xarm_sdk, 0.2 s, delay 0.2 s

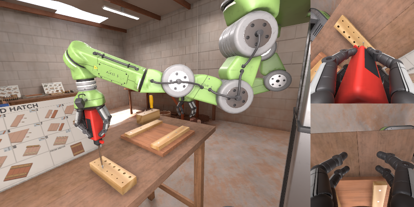R 461 -129 73, 0 0 -100, -100 2 0, 63, tips 19 -39 146, 18 40 146, -18 39 146, -18 -39 146. L 459 504 173, -2 -5 -100, 69 72 -5, 17, tips 22 15 144, 18 -18 145, -18 -16 145, -18 18 145. Base. Camera -10 708 364, 65 -73 -21, -75 -66 -6
right.set_servo_cartesian([461.1, -128.9, 73.3, 179.9, 0.1, -90.9])
right.set_gripper_position(426)
right.move_thumb(18.7, -39.4, 145.9)
right.move_index(18.4, 39.8, 146.0)
right.move_middle(-18.4, 39.4, 146.2)
right.move_ring(-18.4, -39.4, 146.4)
left.set_servo_cartesian([459.2, 503.7, 173.2, -177.2, 1.0, 136.5])
left.set_gripper_position(116)
left.move_thumb(21.9, 15.4, 144.1)
left.move_index(18.4, -17.9, 145.0)
left.move_middle(-18.4, -15.6, 144.8)
left.move_ring(-18.4, 17.6, 144.7)
base.move(0.0, 0.0, 0.0)

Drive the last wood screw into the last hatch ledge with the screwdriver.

right.set_servo_cartesian([460.8, -129.5, 73.3, 179.9, 0.1, -90.9])
right.set_gripper_position(428)
right.move_thumb(18.7, -39.5, 145.9)
right.move_index(18.4, 40.1, 146.0)
right.move_middle(-18.4, 40.0, 146.1)
right.move_ring(-18.4, -40.3, 146.3)
left.set_servo_cartesian([457.7, 501.4, 165.3, -177.3, 1.0, 136.5])
left.set_gripper_position(16)
left.move_thumb(19.0, -13.3, 128.2)
left.move_index(17.4, 26.1, 116.9)
left.move_middle(-19.4, 26.9, 115.9)
left.move_ring(-19.4, -24.4, 117.7)
base.move(0.1, 0.0, 0.0)
